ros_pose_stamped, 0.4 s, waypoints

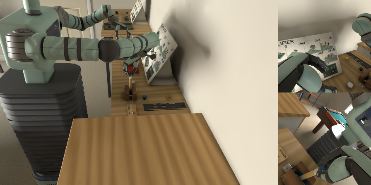R 468 -45 148, 0 0 -100, -99 -14 0, 4, tips 12 31 104, 20 48 105, 5 48 104. L 425 226 243, 0 -64 -77, -100 0 0, 44, tips 12 -11 105, 20 -68 106, 5 -68 106. Base. Camera 429 -927 673, 8 80 -59, 100 -7 3
right_pose: {position: {x: 0.4681, y: -0.0448, z: 0.1479}, orientation: {x: -0.755, y: 0.656, z: 0.000, w: 0.001}}
right_gripper: {position: 0.0044}
right_thumb: {thumb_x: 0.0122, thumb_y: 0.0309, thumb_z: 0.1041}
right_index: {index_x: 0.0202, index_y: 0.0480, index_z: 0.1053}
right_middle: {middle_x: 0.0045, middle_y: 0.0479, middle_z: 0.1043}
left_pose: {position: {x: 0.4250, y: 0.2260, z: 0.2426}, orientation: {x: 0.666, y: -0.663, z: 0.241, w: 0.241}}
left_gripper: {position: 0.0441}
left_thumb: {thumb_x: 0.0122, thumb_y: -0.0108, thumb_z: 0.1046}
left_index: {index_x: 0.0199, index_y: -0.0675, index_z: 0.1057}
left_middle: {middle_x: 0.0050, middle_y: -0.0676, middle_z: 0.1056}
base: {forward: 0.0000, left: 0.0000, turn_left: 0.000}

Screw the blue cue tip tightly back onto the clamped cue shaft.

right_pose: {position: {x: 0.4673, y: -0.0460, z: 0.1482}, orientation: {x: -0.407, y: 0.913, z: -0.001, w: 0.000}}
right_gripper: {position: 0.0000}
right_thumb: {thumb_x: 0.0153, thumb_y: 0.0455, thumb_z: 0.0989}
right_index: {index_x: 0.0182, index_y: 0.0404, index_z: 0.1025}
right_middle: {middle_x: 0.0045, middle_y: 0.0434, middle_z: 0.1023}
left_pose: {position: {x: 0.4248, y: 0.2258, z: 0.2427}, orientation: {x: 0.666, y: -0.663, z: 0.241, w: 0.241}}
left_thumb: {thumb_x: 0.0123, thumb_y: -0.0112, thumb_z: 0.1047}
left_index: {index_x: 0.0200, index_y: -0.0669, index_z: 0.1058}
left_middle: {middle_x: 0.0050, middle_y: -0.0668, middle_z: 0.1057}
base: {forward: 0.0002, left: 0.0000, turn_left: 0.000}
